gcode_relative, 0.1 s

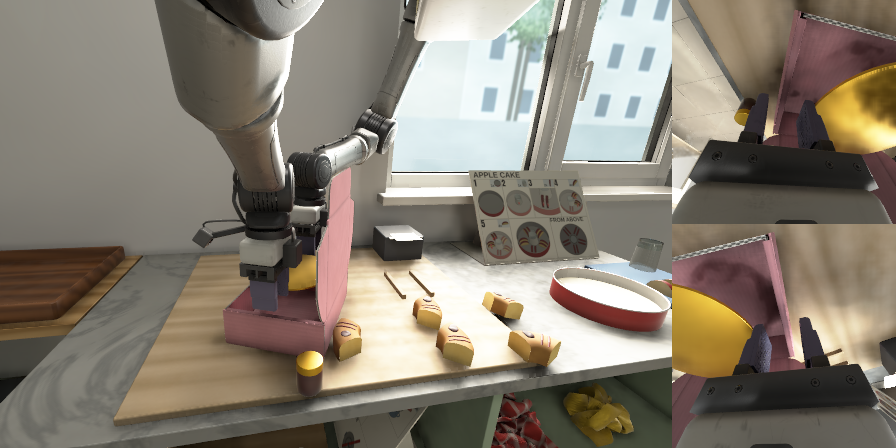R 280 18 122, 0 -1 -100, -3 -100 1, 38. L 288 227 121, 0 1 -100, -3 -100 -1, 37. Base. Camera 117 645 378, 16 -94 -29, -98 -17 3

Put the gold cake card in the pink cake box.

T1 G91 G1 X-0.1 Y0.8 Z-12.4 A0.0 B0.0 C0.0 S39.9
T2 G91 G1 X-0.2 Y0.0 Z-14.0 A0.0 B0.0 C0.0 S39.7
